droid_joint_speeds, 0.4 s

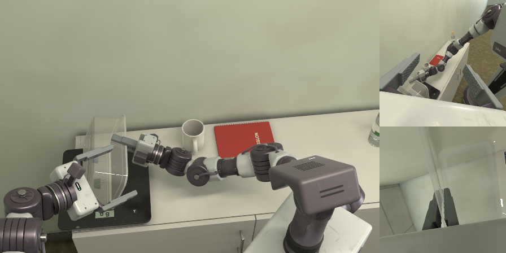R joints 43 26 -70 63 36 12 -27, 756 -127 233, 87 42 25, 19 19 -96, 8. L joints 95 52 -61 100 -52 53 -128, 467 84 551, -17 -93 -32, -86 30 -41, 104. Torso joints 799. Camera -61 480 1485, 40 -49 -77, -78 -63 -1

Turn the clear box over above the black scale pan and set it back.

[-0.20, -0.31, 0.32, -0.57, 0.38, 0.70, 0.25, 1.00, 0.00, 0.00, 0.00, 0.00, 0.00, 0.00, 0.00, 0.00, 0.000]
